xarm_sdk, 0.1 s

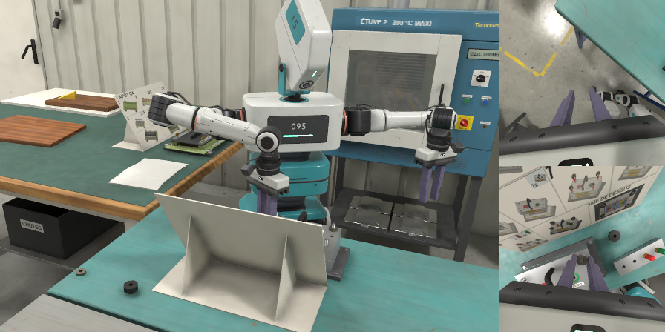R 399 -145 1009, 1 -1 -100, -86 -51 0, 25. L 309 399 1028, 0 0 -100, 28 -96 0, 36. Base. Camera 1473 -348 1622, -92 13 -37, 14 99 1
right.set_servo_cartesian([398.9, -144.7, 1008.8, -179.8, -0.5, -59.6])
right.set_gripper_position(169)
left.set_servo_cartesian([309.4, 399.2, 1028.0, -179.9, -0.3, 16.3])
left.set_gripper_position(242)
base.move(0.0, 0.0, 0.0)

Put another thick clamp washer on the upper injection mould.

right.set_servo_cartesian([398.9, -144.7, 996.8, -179.8, -0.4, -59.6])
right.set_gripper_position(101)
left.set_servo_cartesian([309.5, 399.2, 1027.9, -179.9, -0.3, 16.3])
